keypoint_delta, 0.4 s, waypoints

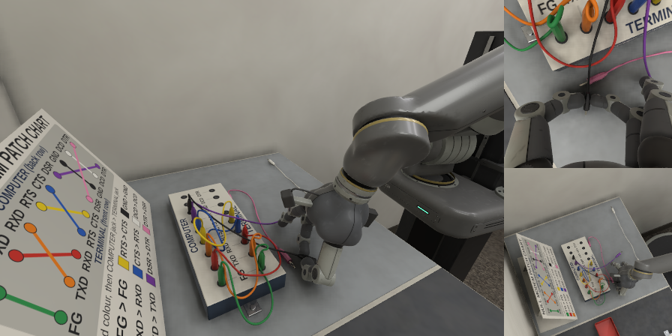R 106 380 350, -29 95 9, 0 -10 100, 6, tips 0 -17 157, 30 98 175, 0 12 159, -30 107 171. Base. Camera 1213, 1 46 89, 100 -1 0

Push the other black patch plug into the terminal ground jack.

R495474502502500505503501493t500505497i500497501m500492497r500493504 B500500500
